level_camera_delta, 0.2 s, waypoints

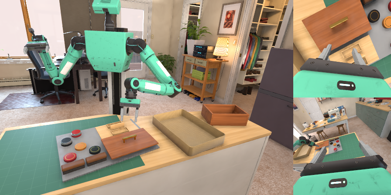R -702 140 1106, 38 28 -88, -92 8 -37, 110. L -81 467 850, -4 92 -39, -99 0 11, 70. Base. Camera 1293, 2 36 93, 100 -5 0

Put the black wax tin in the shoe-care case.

R500500500500500500500 L443505480500510500500 B500500500
